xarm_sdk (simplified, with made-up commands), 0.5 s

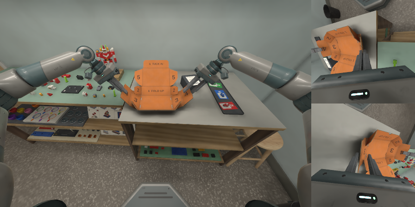R 637 -196 98, 0 53 -85, 0 85 53, 36. L 638 192 96, 0 -53 -85, 0 85 -53, 2. Base. Head 0 45. Camera 137 0 499, 71 0 -71, 0 -100 0
right.set_servo_cartesian([636.6, -196.2, 97.8, 148.1, 0.2, 179.9])
right.set_gripper_position(238)
left.set_servo_cartesian([638.4, 191.6, 95.9, -148.0, -0.2, -179.9])
left.set_gripper_position(12)
base.move(0.0, 0.0, 0.0)
head.move(0.1, 44.9)

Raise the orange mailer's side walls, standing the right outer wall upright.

right.set_servo_cartesian([639.3, -164.5, 46.3, 137.9, 0.2, 179.9])
right.set_gripper_position(211)
left.set_servo_cartesian([638.7, 191.1, 96.0, -148.0, -0.1, -179.8])
left.set_gripper_position(0)
